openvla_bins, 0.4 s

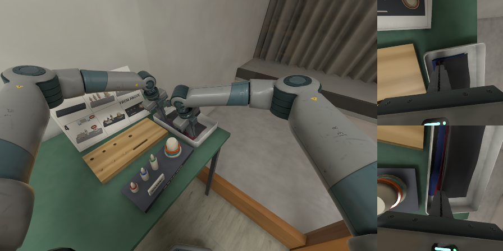R 17 43 729, 17 57 80, 63 -69 36, 2. L -144 -48 828, 17 56 81, 63 -69 35, 2. Base. Head 7 43. Camera 567, 0 -73 -68

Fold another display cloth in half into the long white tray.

128 128 128 128 128 128 41 128 128 128 128 128 128 41 128 128 128 128 128
